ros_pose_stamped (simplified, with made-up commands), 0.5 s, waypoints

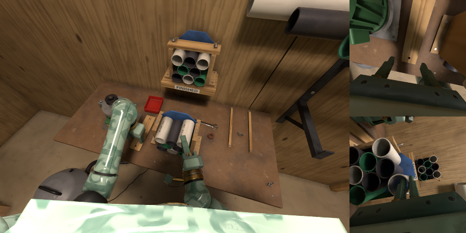R 365 -15 168, 97 24 0, 0 0 100, 9. L 407 209 79, 3 10 -99, -26 -96 -10, 69. Base. Head 3 54. Camera 114 4 664, 59 3 -81, 5 -100 0
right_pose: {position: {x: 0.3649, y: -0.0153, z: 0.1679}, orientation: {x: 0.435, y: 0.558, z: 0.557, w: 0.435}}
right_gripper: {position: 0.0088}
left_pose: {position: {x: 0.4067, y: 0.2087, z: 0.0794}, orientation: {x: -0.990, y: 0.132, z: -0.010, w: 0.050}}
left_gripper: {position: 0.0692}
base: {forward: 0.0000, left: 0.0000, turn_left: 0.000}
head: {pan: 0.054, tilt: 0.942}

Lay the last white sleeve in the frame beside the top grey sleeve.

right_pose: {position: {x: 0.3705, y: -0.0215, z: 0.1447}, orientation: {x: 0.434, y: 0.561, z: 0.555, w: 0.434}}
right_gripper: {position: 0.0358}
base: {forward: 0.0000, left: 0.0001, turn_left: 0.000}
head: {pan: 0.057, tilt: 0.944}
